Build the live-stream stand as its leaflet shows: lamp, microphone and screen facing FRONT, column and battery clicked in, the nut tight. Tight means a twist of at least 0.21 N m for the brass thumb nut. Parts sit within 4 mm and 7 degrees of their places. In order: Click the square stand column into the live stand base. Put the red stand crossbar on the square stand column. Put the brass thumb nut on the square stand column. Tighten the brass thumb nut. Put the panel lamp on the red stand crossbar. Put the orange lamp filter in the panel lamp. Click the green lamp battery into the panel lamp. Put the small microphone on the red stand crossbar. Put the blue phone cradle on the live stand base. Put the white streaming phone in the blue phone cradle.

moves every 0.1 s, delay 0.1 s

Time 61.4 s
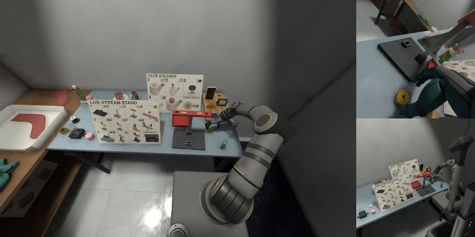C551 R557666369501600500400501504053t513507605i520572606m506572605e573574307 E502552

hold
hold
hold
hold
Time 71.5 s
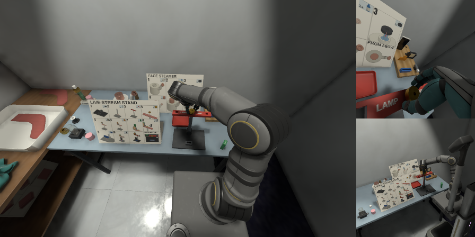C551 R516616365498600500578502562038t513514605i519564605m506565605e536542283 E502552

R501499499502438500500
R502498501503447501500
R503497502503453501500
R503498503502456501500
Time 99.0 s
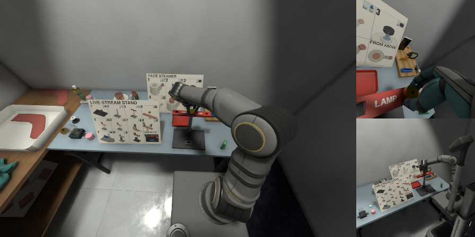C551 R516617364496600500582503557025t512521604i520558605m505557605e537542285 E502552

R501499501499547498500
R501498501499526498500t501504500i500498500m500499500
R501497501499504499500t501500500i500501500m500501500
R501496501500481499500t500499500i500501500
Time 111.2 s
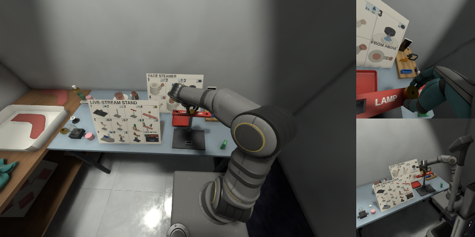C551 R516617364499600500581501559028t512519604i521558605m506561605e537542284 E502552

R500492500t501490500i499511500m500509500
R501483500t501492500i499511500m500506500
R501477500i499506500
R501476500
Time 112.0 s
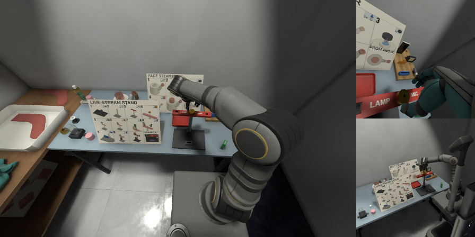C551 R516608364498600501581501559046t512510604i520569605m506569605e536541281 E502552

hold
hold
B508496500
B520490500
B532485500
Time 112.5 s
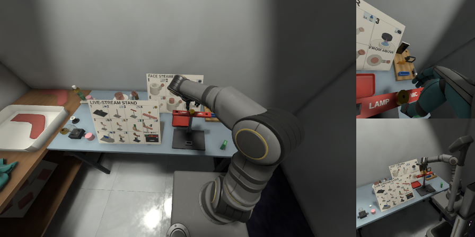C550 R516608364498600501581501559046t512510604i520569605m506569605e537541281 E502552

B534484500
B527487500
R499499498
hold
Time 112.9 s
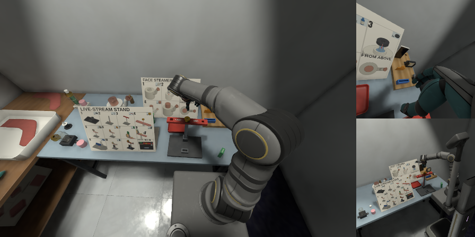C551 R516609364498600500581502559046t512510604i520569605m506569605e535541279 E502552

hold
hold
hold
R507503506499498499500t500504500i500496500m500496500
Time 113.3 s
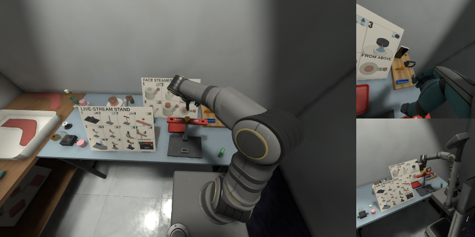C551 R516608364498600501581501559046t512510604i520569605m506569605e536541281 E502552

R513507511498495498500t500506500i500497501m499497500
R523514521496491496500t501518497i499492499m499492498
R532521529494487495500t500502500i500499500m500498500
R540526536492484493500t501514497i500492499m500492498
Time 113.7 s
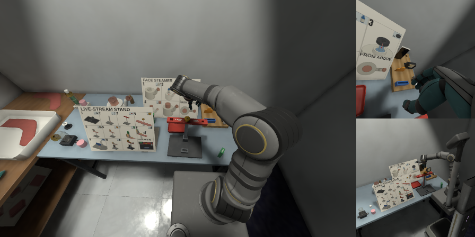C551 R520611368501600498577501563030t513520603i519563605m505563604e537542283 E502552

R544529539492482492500t500493501i501502501m500502501
R547530541492482491500
R548531542493481490500m500504501
R548531542494481490500i500501500
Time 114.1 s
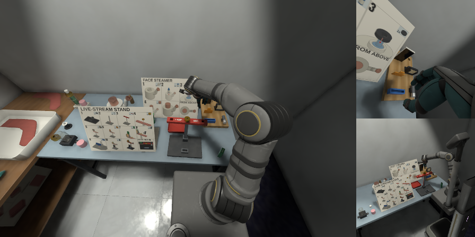C551 R534620379510599489564501577034t513517604i520564606m505563605e542546293 E502552

R548531542494481490500
R548531542495481490500
R548531542495481489500e520531530
R548532542496480489500
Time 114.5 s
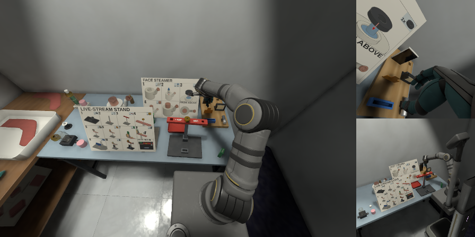C551 R549629392523596486547501588037t513515604i520564605m505564605e548554303 E502552

R548532541497480488500
R548532541498480488500
R547531540498480487500
R545530539498481488500
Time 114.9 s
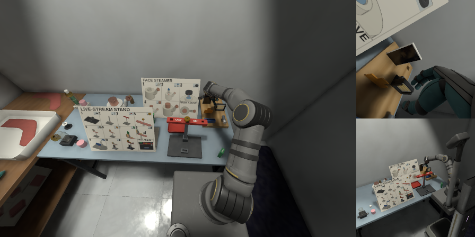C551 R562638404536592487530501595037t513515604i520564605m505564605e554565312 E502552

R541527536499482488500
R534522529500485490500
R525516521501488493500
R515509513
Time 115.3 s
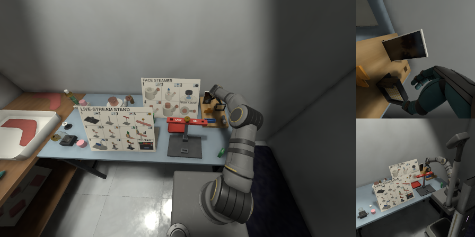C551 R576647415549587493511501599037t513515604i520564605m505564605e557578318 E502552

R508504506
hold
hold
hold
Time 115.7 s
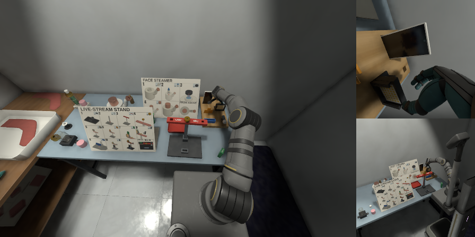C551 R580650418553585497505500600037t513515604i520564605m505564605e558581320 E502552

hold
hold
hold
R499499500
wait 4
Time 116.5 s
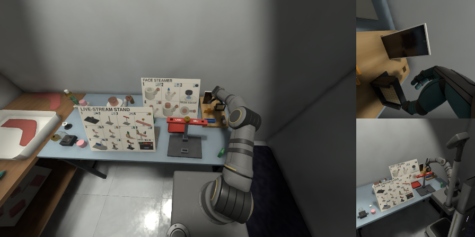C551 R580649419553585497505500600037t513515604i520564605m505564605e558581320 E502552

R501507499500500499500t500502500i500498500m500498500
R501514499t500505500i500497500
R501521499t500502500
R501523499t500504500i500495500m500495500
R500521499t500504500i500495500
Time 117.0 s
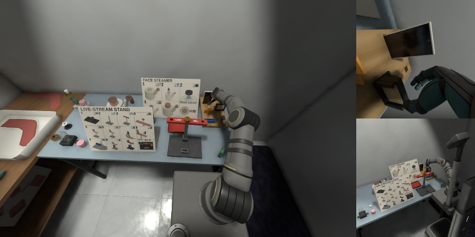C551 R580653418553585498505500600032t513518604i520561605m505562605e557583320 E502552

R500516500i500495500m500495500
R500510500t500504500i500494500m500495500
Rt500503500i500494500m500495500
Rt500504500i500494500m500495500
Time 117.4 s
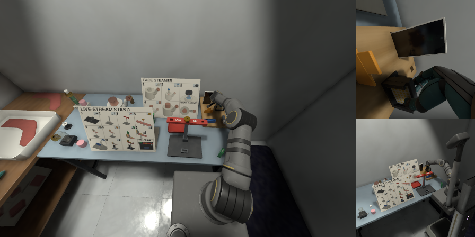C551 R580659418553585497505500600022t513521604i520555606m505557605e557585321 E502552

Ri500494500m500495500
Rt499504500i500494500m500495500
Rt499499500i500499499m500495500
Rt500502500i499497499m500499500
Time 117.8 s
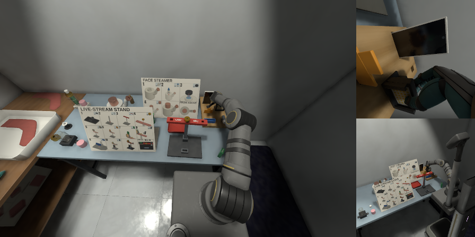C551 R580659418553585498505500600014t513524605i521550606m505551606e557586322 E502552

Rt501508498i499495498m500498498
R500499499t501514496i498493498m500496497
R500497500t501515495i498492497m500495497
R500493500m500494498
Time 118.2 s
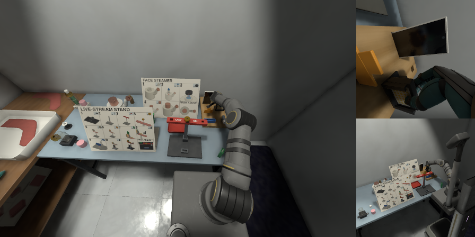C551 R580659418553585497505500600012t513525604i520549606m505550605e557586322 E502552

R500489500i499491497
R500485500t501513496
R500484499
R500483499e505494497
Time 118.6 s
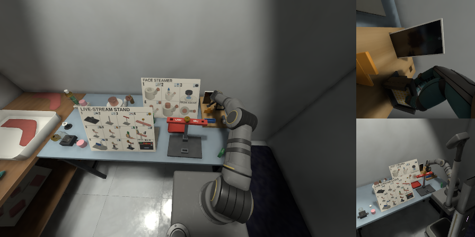C551 R580656418553585498505500600011t513525604i521549606m506550605e557584321 E502552

R500484500499500500500e504496497
R500488500
R501493500
hold
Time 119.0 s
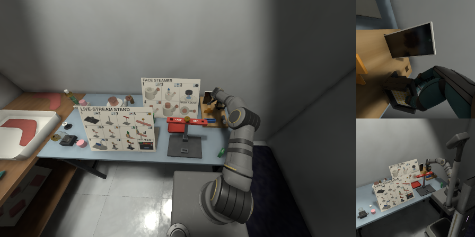C551 R580652418553585497505500600011t513525604i521549606m506550605e558582320 E502552

hold
hold
R495493496
R489484492
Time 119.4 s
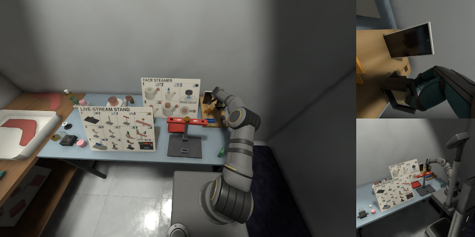C551 R580651418553585497505501600011t513525604i521549606m506550605e558582320 E502552

R479471485501501500500
R471461479t502514496m499494497
R463455473
R458452469500501500500
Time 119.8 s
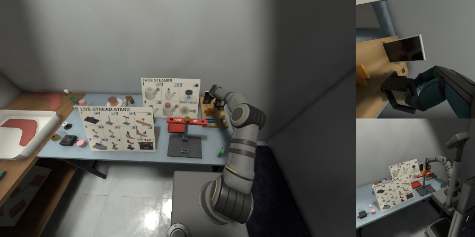C551 R573642414553585497506500600011t513525604i521549606m506550605e556574317 E502552

R454453466500501500500
R452454464
R450456463500501500500e483464469
R449458462e483468469
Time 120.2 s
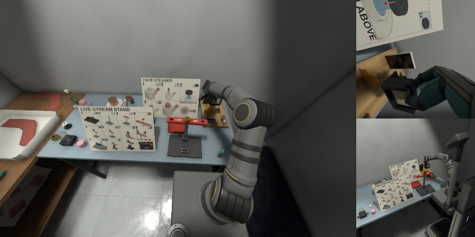C551 R559628404553584498506499600011t513525604i521549606m505549605e551560308 E502552

R447461461500502500500e482472470
R447463460
R446465459
R446466459
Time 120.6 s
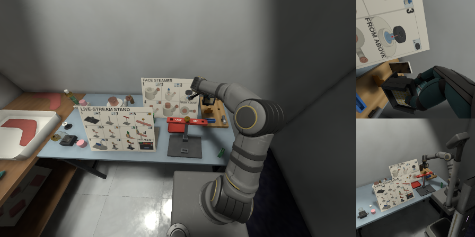C551 R543616392553584498507498600011t513525604i521549606m505549605e546550298 E502552

R444468458500501500500
R444470458
R443472458
R442474458500501500500
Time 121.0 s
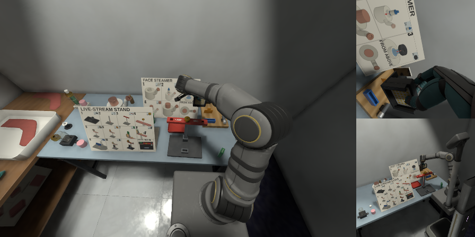C551 R527607380554584498508497600011t513525604i521549606m505549605e539544289 E502552

R442476457t503514495
R441479457500502500500
R440483457
R440488459500502500500
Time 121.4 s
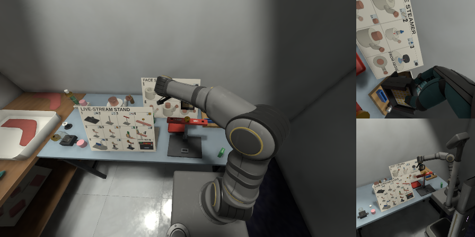C551 R507599366554584498509497600011t514525604i521549606m505549605e534542284 E502552

R445497463500502499500
R454506470501503499500e485510519
R469514480
R483518490
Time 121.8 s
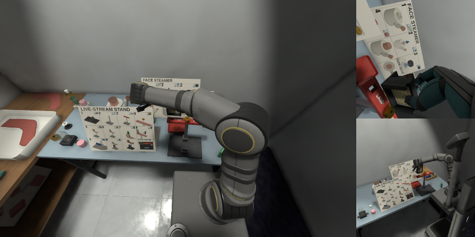C551 R491597355554584497511496599011t514525604i521549606m505549605e529544286 E502552

R494514496
hold
hold
hold
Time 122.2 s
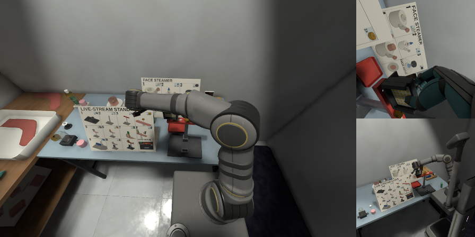C551 R487602353555584497513496599011t514525604i521549606m505549605e527546290 E502552

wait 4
R502499501
hold
hold
hold
R502501501500498501500
R503502501499496502500
R503504501499495502500
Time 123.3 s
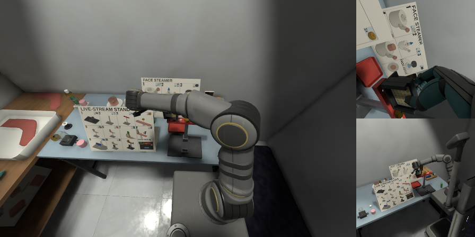C551 R487602353554584497512496599011t514525604i521549606m505549605e527545290 E502552

R502505500
R501506500
R501505500
Rt501513496
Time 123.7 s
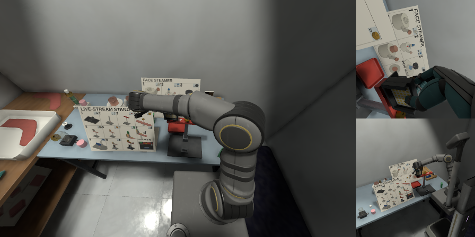C551 R487604353553585499508497600011t514525604i521549606m505549605e528545288 E502552

R501502501
hold
hold
hold
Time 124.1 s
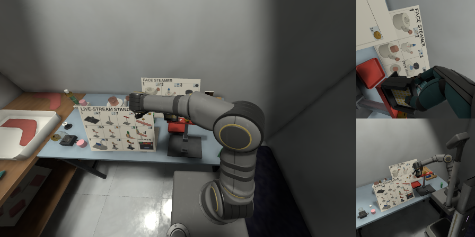C551 R487605353553585499508497600011t513525604i521549606m505549605e528545289 E502552

R501502500
R501506500500501500500
R501507500
R501507500
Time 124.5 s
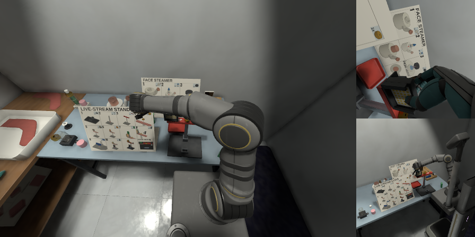C551 R487606353553585498508497600011t513525604i521549606m505549605e528545289 E502552

hold
R501502500
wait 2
Rt501507499i499496499m500497499
R501500499t501500500i500499500m500499500
Rt500499500i500501500m500501500
Rt500499500i500502500m500502500
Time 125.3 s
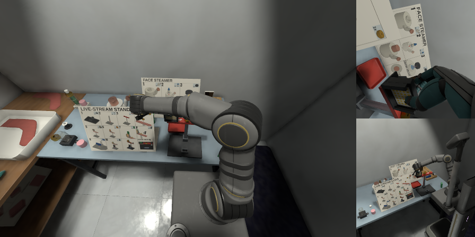C551 R487607353553585498509497600013t513524604i521549606m505550605e528545290 E502552

Rt500498500i500502500m500503500
R501498500t500497500i500503500m500503500
R501490500t500493500i499511499m500508500
R502481500t500499500i499505499m500503500
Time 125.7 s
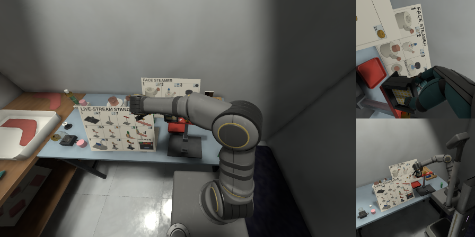C551 R487608353553585498509497600017t513523604i521551606m505552605e528545289 E502552

R502471501500499501500t500499500i499504500m500504500
R505465503500499504500t500502500m500501500
R513466509499497510500
R524473516498495516500
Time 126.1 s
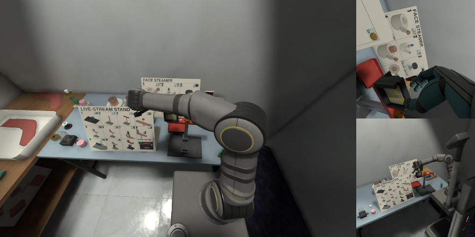C551 R487600353552585498508497600026t513520604i520558606m505558605e529544286 E502552

R535483523499494521500
R542493528500495524500
R548503532501496525500
R553511535501497525500
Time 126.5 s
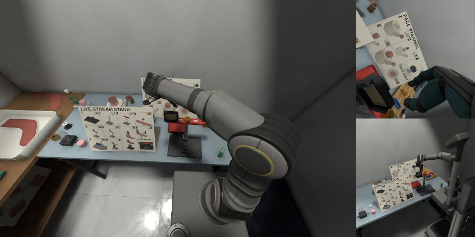C551 R494594357538593499504500600025t513521604i520558606m505558605e533540274 E502552

R556519537502497525500
R557525538502498524500
R557532537503499524500
R556537537502500523500
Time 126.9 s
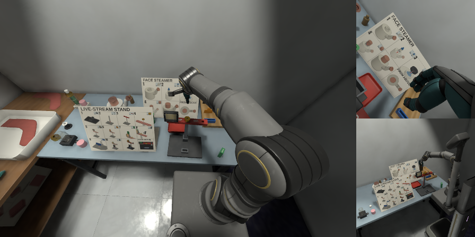C551 R511599369508600500499500600025t513521604i520558606m505558605e534539270 E502552

R554540536502501521500
R551543536502501520500e543514540
R549546536501502519500e553522542
R546547535501502519500e560530543
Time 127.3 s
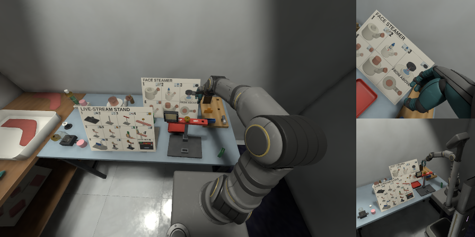C551 R527612381484599502500498600025t513521604i520558606m505558605e543541280 E502552

R544549535501502518500
R542550536501502517500
R540551536500502516500
R538552536499503515500
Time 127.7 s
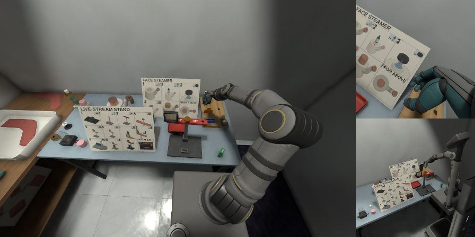C551 R541627392465594503502498600025t513521604i520558606m505558605e561552293 E502552

R535551534499503512500
R531548531499503510500
R525540525499502507500
R518530519
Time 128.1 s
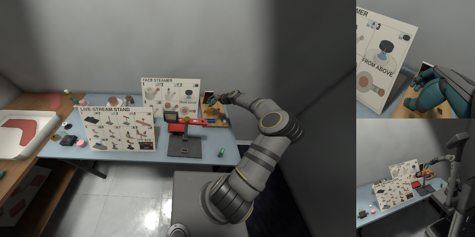C551 R551640402453588503505499600025t513521604i520558606m505558605e574570304 E502552

R511518511
hold
hold
hold
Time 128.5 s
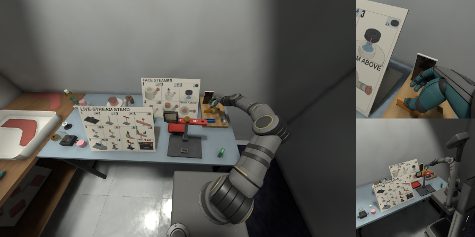C551 R557650407449586503507500600025t513521604i520558606m505558605e576579308 E502552

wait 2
R500499500500500501500
R500503501t500504500i500495499m500496500
R500509501i500496499m500498499
R499516502500499500500t500501500i500497500m500498500
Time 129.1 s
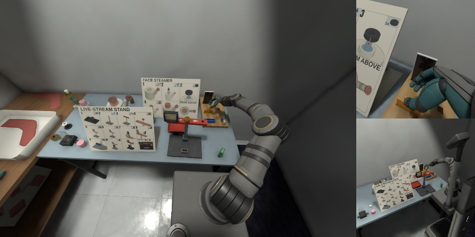C551 R557651408448585503507500600021t513523604i520556605m505556605e576580308 E502552

R499520501t499504500i500496500m500496500
R499520501i500496500
R500516500i500495500m500495500
R500511500t500504500i500495500m500495500
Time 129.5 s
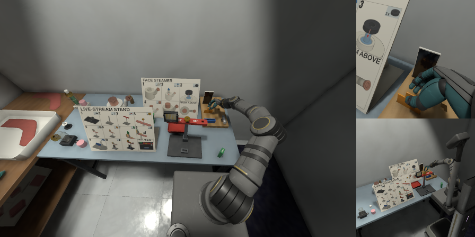C551 R557656408448586503506500600013t512526604i520551605m505552605e576584310 E502552

R500506500t500504500i500495500m500495500
Rt500504500i500495500m500495500
R500501500t500504500i500495500m500495500
Rt500504500i500495500m500495500
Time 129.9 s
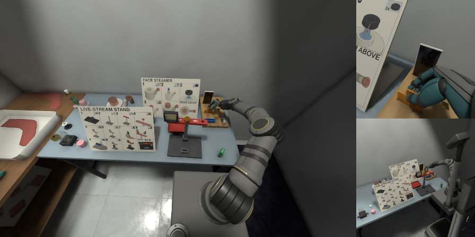C551 R557659408448586503506500600003t513531604i520546606m505546605e577585310 E502552

Rm500498500
Rt500504499i499498499m500498499
Rt501508497i498496498m499496497
Rt501511495i498495497m499495496
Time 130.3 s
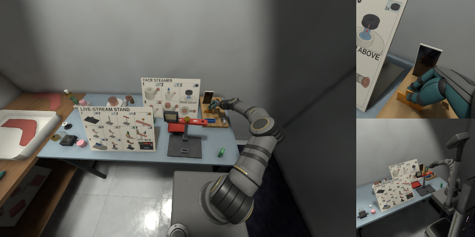C551 R557659408448586503506500600000t513531605i521544606m506545606e577585310 E502552

R500498500m499495497
R500495499t501510496i499496498m500496498
R501489499
R501484499i499497498
R501480499
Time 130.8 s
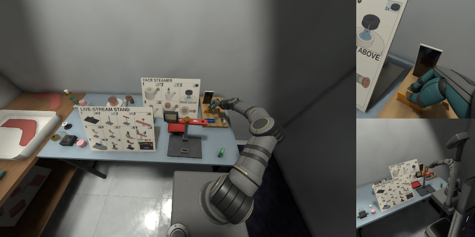C551 R557658408448586503506500600000t512532604i520543606m505544605e577585310 E502552

R500480500
R500481500
R500483500
hold
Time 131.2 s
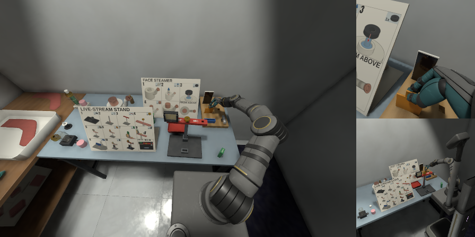C551 R557652408448586503506500600000t512531604i519542605m506544605e576581309 E502552

hold
hold
hold
hold
hold
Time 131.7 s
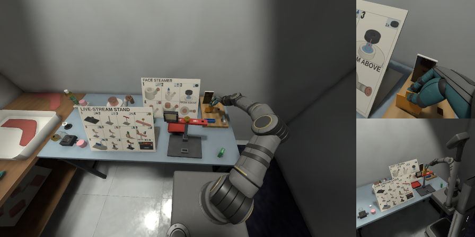C551 R557649408448586503506500600000t512531604i519542605m506544605e576580309 E502552

hold
R499500500
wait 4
R500492500
R500483500
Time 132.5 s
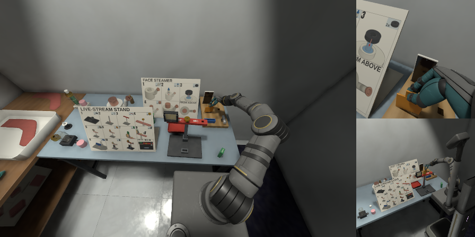C551 R556649408448586503506500600000t512531604i519542605m506544605e576580309 E502552

R500471500
R500463499
R500463499
R501469500t503511496i500498498
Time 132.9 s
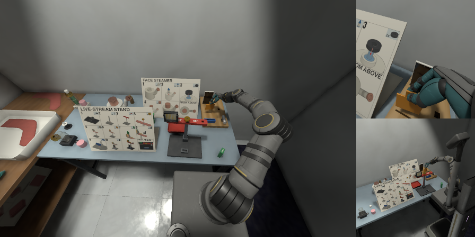C551 R556641408449586503506500600000t512532604i519542605m506544605e574576308 E502552

R501480500
hold
hold
hold
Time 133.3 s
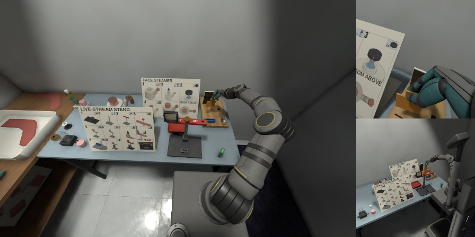C551 R557635408448586503506500600000t512532604i520542605m506544605e573572306 E502552

hold
B499500500
B491500500
B476501500
B460501500
